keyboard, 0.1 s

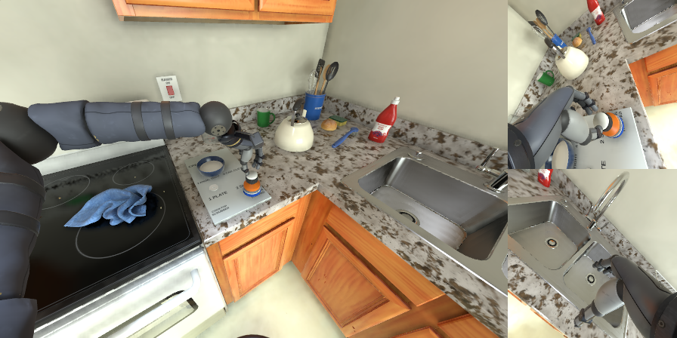R 573 255 78, 0 100 0, 75 0 66, 96, tips 15 -12 123, 21 106 124, 4 106 125, -13 107 122, -28 104 102. L -7 342 428, 0 100 0, -62 0 -78, 29, tips 15 -24 124, 24 -68 125, 6 -69 125, -10 -40 66, -21 -39 60. Base. Head 4 39. Camera 448, 0 63 78, 100 0 0

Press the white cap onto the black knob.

L> x18 thumb 0 -3 0 index 0 2 0 middle 0 2 0
